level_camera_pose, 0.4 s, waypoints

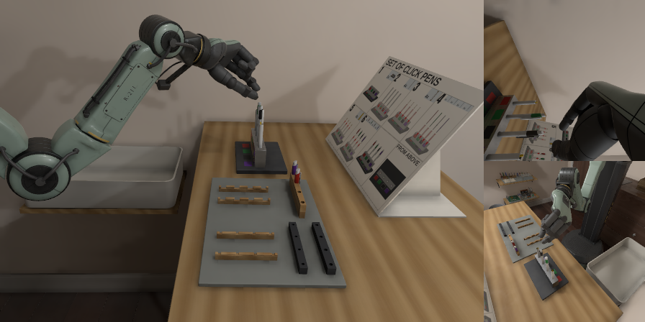R 34 202 829, 77 63 4, 16 -26 95, 10, tips 19 34 148, 21 73 150, 8 53 88, -14 48 78. Camera 1225, 1 43 90, 100 -3 0
R509551457577563504516474595010t500500500i500500500m500500500r500500500

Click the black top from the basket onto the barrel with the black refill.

R510551458561579494541475588006t500506500i500498500m499500501r501500501
